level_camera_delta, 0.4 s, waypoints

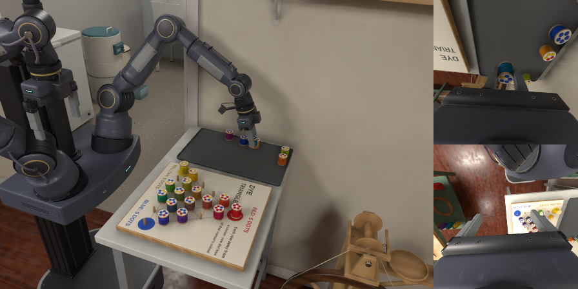R -368 420 717, 0 100 0, 35 0 94, 110. L 163 683 1078, 29 95 -9, 31 0 95, 32. Base. Camera 791, 2 55 84, 100 -4 0

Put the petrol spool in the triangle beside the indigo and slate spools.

R500500500500500500500 L385501396500503501492
